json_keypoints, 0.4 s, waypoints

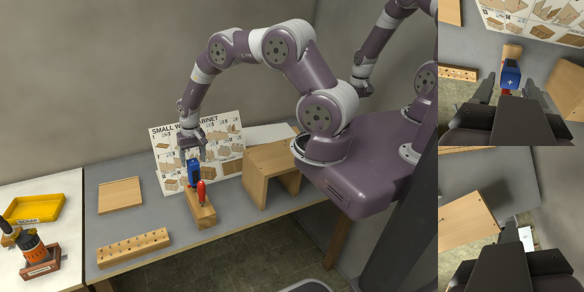R 383 -272 1122, 0 0 -100, -20 -98 0, 0. L 451 391 1029, -1 0 -100, -1 -100 0, 66. Base. Camera -339 605 1659, 76 -31 -57, -39 -92 -2
{"right": {"points": [383.3, -272.6, 1242.3, 384.8, -262.6, 1122.3, 380.7, -282.2, 1122.3]}, "left": {"points": [452.1, 390.8, 1149.5, 451.2, 348.0, 1029.4, 451.8, 433.9, 1029.6]}, "base": [0.0, 0.0, 0.000]}

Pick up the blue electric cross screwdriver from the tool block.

{"right": {"points": [383.1, -272.6, 1242.3, 384.6, -262.5, 1122.3, 380.6, -282.1, 1122.3]}, "left": {"points": [452.0, 391.1, 1075.5, 451.5, 348.7, 955.4, 452.1, 434.5, 955.7]}, "base": [0.1, 0.1, 0.000]}
